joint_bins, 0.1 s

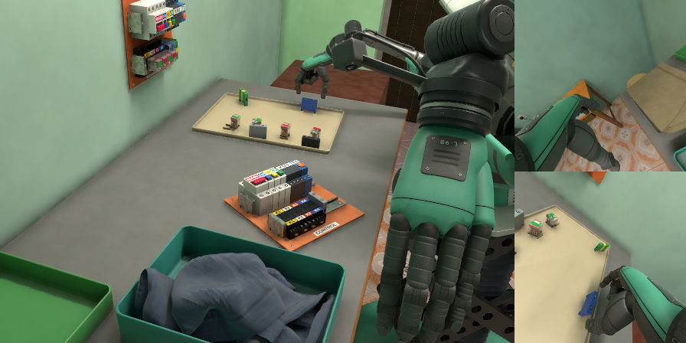R joints 136 135 -108 129 61 -75 23, 330 -535 69, -1 0 -100, 88 -47 -1, 43, tips 15 7 125, 15 86 126, 7 43 74, -10 40 66, -22 40 59. L joints 130 78 -80 86 55 -111 55, 471 577 326, -1 1 -100, -42 -91 -1, 96, tips 15 12 123, 21 -106 124, 4 -106 125, -13 -107 122, -28 -104 102. Torso joints 167. Base. Camera 641 903 628, -9 -86 -50, -100 8 4

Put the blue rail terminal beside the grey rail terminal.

128 128 128 128 128 128 128 115 128 128 128 128 128 128 128 128 128 128 128 128 128 128 128 128 128 128 128 128 128 128 255 128 128 128 128 128 128 128 128 128 128 128 128 128 128 128 128 128 128 128
